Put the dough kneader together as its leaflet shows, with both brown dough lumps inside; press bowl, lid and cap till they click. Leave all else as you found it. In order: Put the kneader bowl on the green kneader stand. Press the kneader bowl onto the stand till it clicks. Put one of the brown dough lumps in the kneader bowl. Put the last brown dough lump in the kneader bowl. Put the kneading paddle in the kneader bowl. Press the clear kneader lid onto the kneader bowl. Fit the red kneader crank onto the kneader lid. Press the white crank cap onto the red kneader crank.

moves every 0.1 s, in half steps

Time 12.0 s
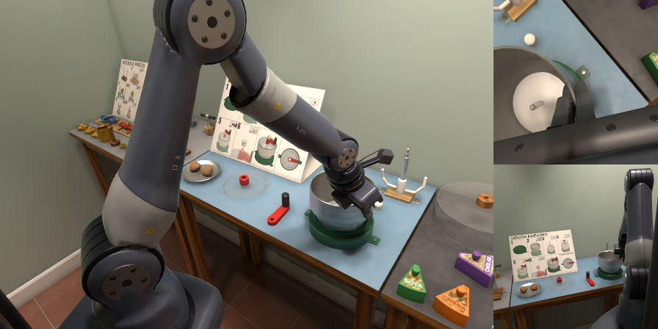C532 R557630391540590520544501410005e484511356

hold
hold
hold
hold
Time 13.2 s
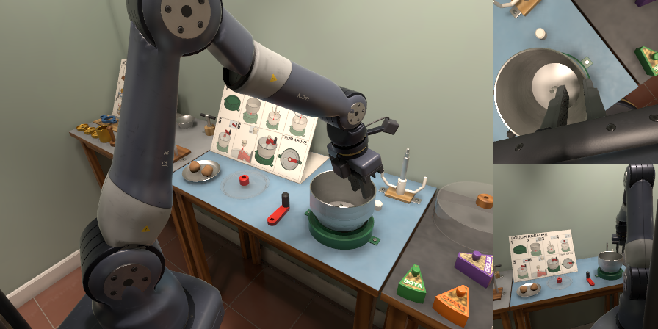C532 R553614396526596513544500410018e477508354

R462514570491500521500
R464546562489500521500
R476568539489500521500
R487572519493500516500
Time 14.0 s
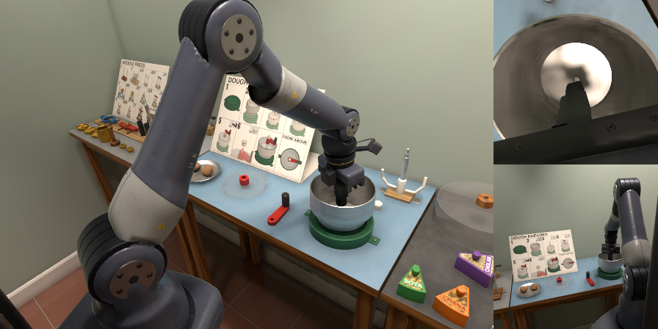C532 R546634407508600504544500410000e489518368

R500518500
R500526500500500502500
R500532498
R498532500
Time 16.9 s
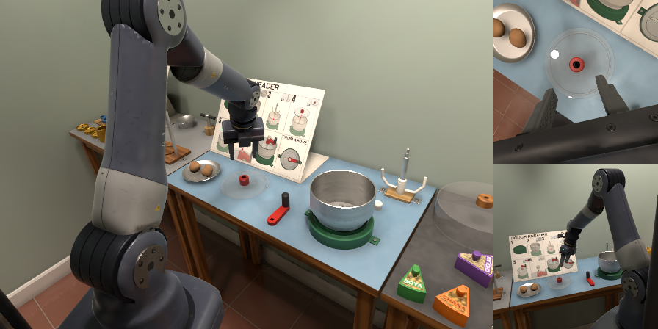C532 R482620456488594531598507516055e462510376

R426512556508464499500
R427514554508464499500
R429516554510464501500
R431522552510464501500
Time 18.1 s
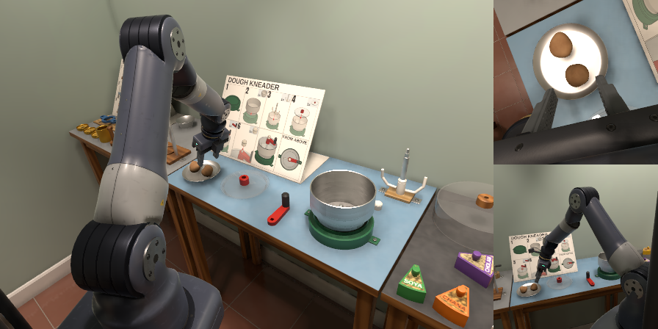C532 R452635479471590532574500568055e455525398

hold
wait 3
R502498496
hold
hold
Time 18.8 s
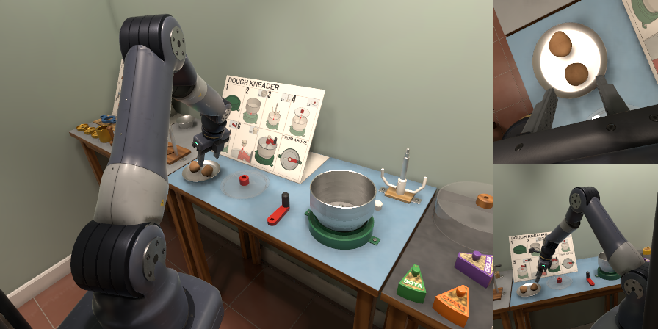C532 R452635479471590532574500567055e456525398

R500498498
hold
R498506502
R496520506
R493538512
R489550515
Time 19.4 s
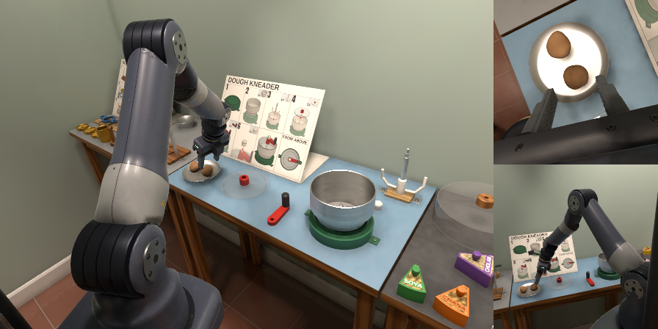C532 R451640480471590532574500567055e456528401

R487552515
R489542511
R494526508500500500478
R498512502
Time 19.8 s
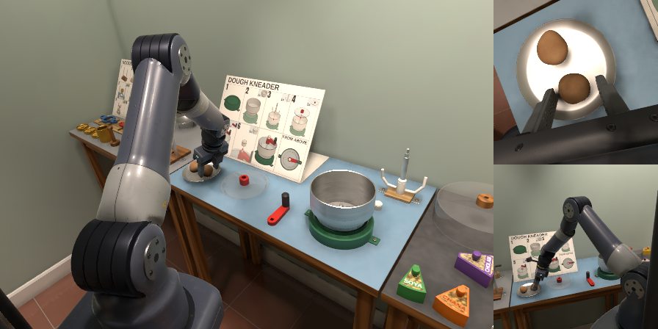C532 R449649483471590531574500568055e455534406

R500502500
R500498498
R500498498500500500497
hold
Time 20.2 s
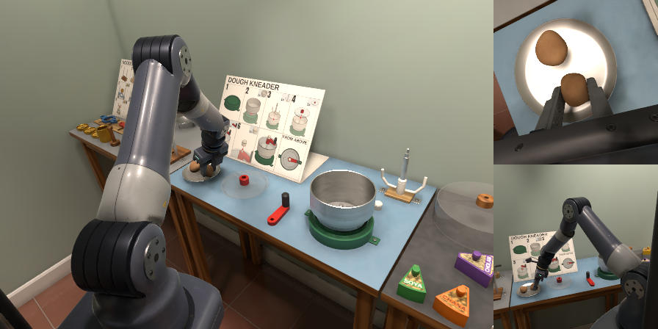C532 R449650483471591531574500568032e455534407

hold
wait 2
R502484496
R509466491500502500500
R525448478500514500500
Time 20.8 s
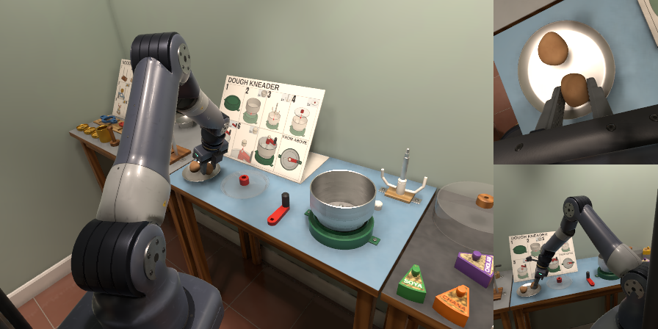C532 R449646483472591531574500567032e455532405

R544442465498526500500
R559444458496530500500
R565454454496530502500
R553466461496522502500
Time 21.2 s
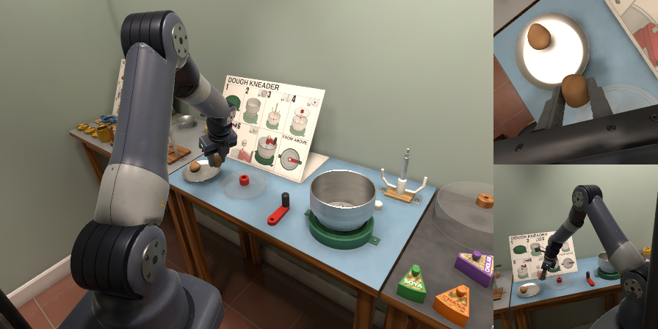C532 R461635474478591535586502550032e458522394

R534480474498514500500
R517490487
hold
hold
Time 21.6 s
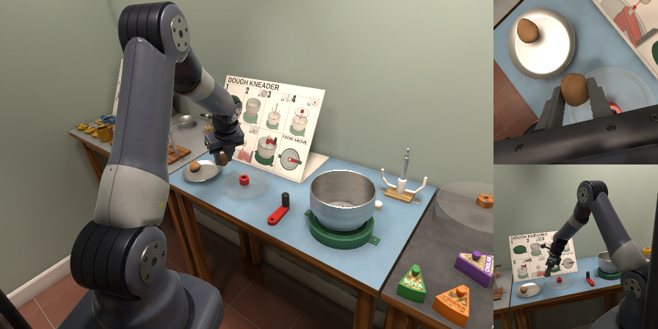C532 R466633471480591535589502545032e459520391

hold
hold
R513492491498506500500
R527486480498512500500
R550476463498518500500
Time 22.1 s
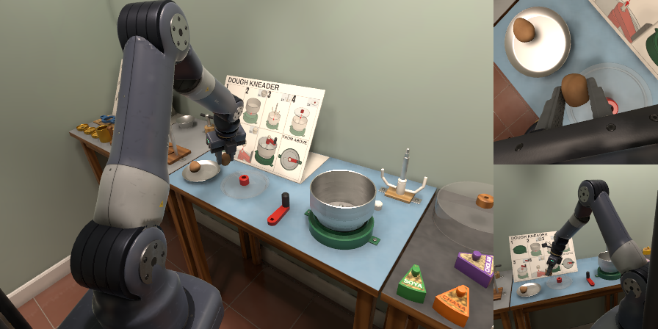C532 R468631469482592535591502541032e460518389

R567468452496526500500
R578462443496530500500
R584462439496532500500
R588464437496534502500
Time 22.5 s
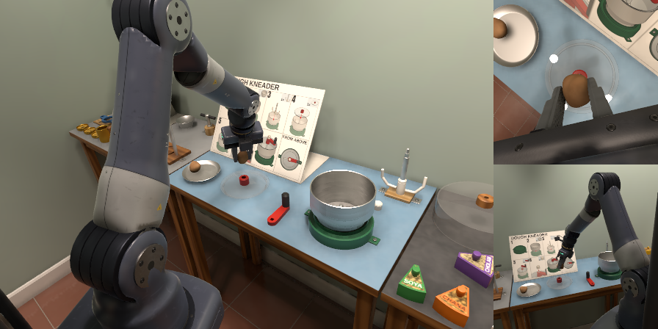C532 R485624458489593536598503520032e463512379

R584466439494534502500
R588468437494534500500
R586470437494534500500
R588472437494534500500
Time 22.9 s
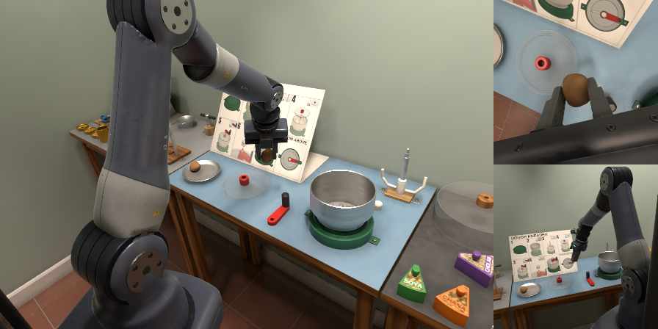C532 R504617445497594534600505495032e467509370

R588476435494534500500
R590480434496534500500
R588484435496534500500
R590490436494534500500
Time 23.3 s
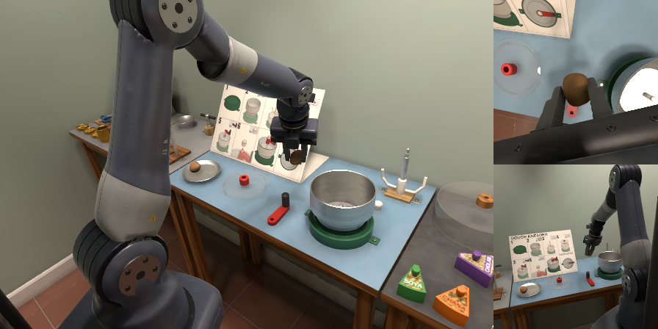C532 R524612431505595531595504469032e471508364

R590498436494536500500
R586510439494536500500
R580522445494536500500
R569536454494536498500
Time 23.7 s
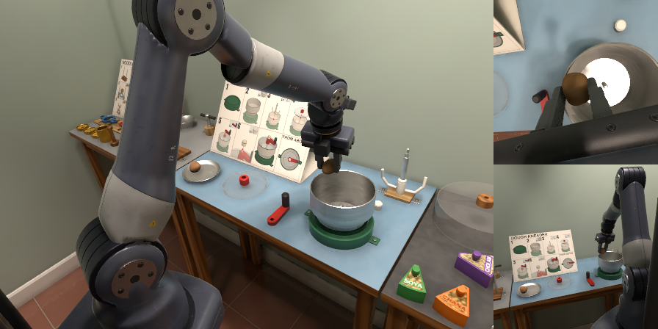C532 R542614418512596524583503445032e478510362

R561552462494536498500
R542566477496532500500
R525574490496526500500
R512572501498516500500
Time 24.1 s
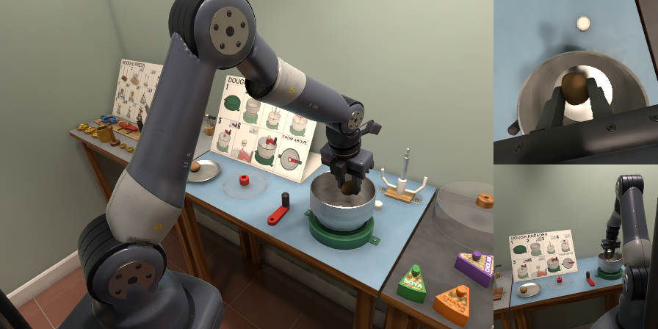C532 R552628412517597517568501426032e488517365

R506564504
R504552502500500498500
R502536502500500498512
R498520502
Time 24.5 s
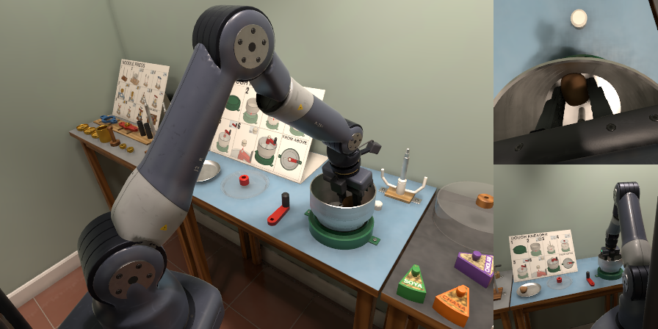C532 R553640413518597516566500425035e493522370

R498504500
hold
hold
hold
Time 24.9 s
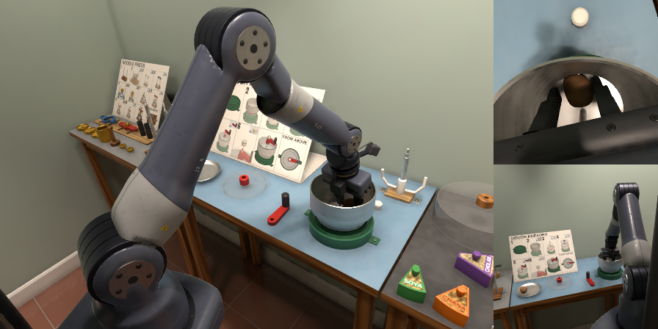C532 R553641413518597516566500425044e493523370

R500482496
R498464496
R492436496500496500500
R486414497500488500500
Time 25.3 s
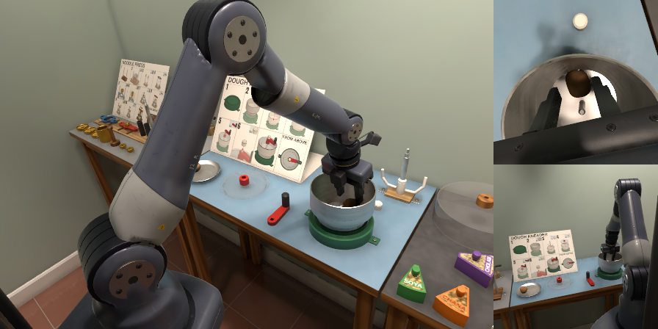C532 R552631413518597517568500426044e490519367

R474410506502478500500
R459420519504468500500
R437440538506464500500
R421460553506462500500
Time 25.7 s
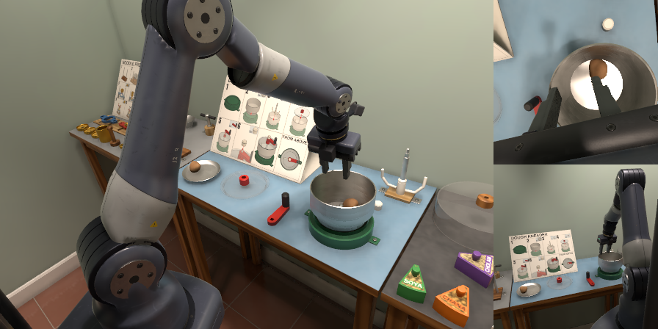C532 R544617417514596523581502441044e479511362

R410472562504462500500
R410478562504464500500
R410482564506464500500
R408486564506462502500
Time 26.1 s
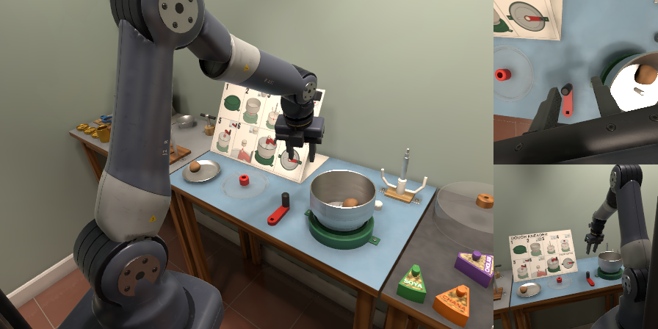C532 R522611433506595530595503469044e470508364

R406490564506462502500
R408492564506462500500
R408496564506462500500
R408500564506462502511
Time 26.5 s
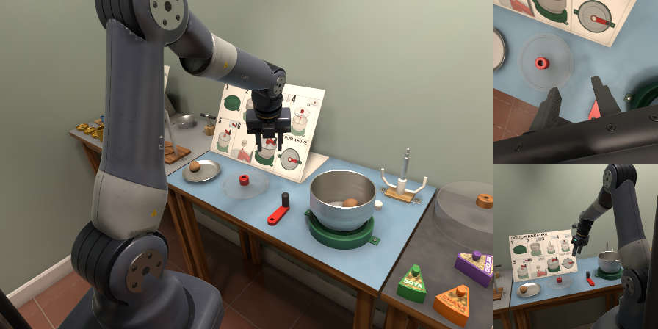C532 R502610447497594533600504498044e465507367

R410504560506464502500
R408508562506462500500
R408512562506462500500
R410516562506462500500
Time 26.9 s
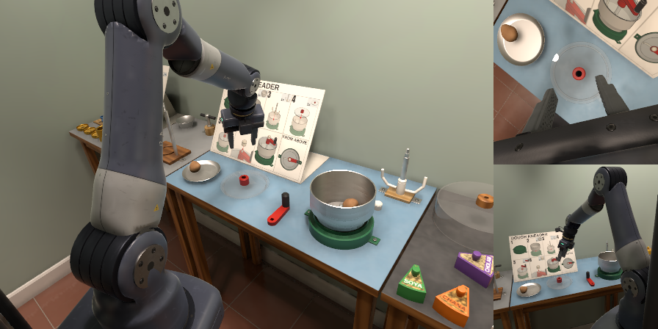C532 R482612460487593535597504526055e461509374

R410518560506462500500
R410522560506464502500
R410526560506464502500
R412528559506464500500
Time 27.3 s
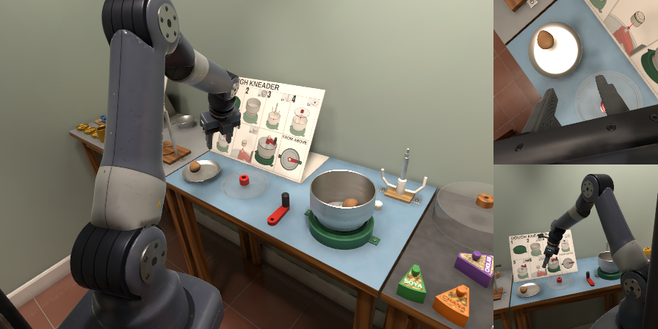C532 R462618474477592533586503552055e457514385

R412534557506462500500
R419540553506464500500
R431554548506464500500
R446560537506468500500
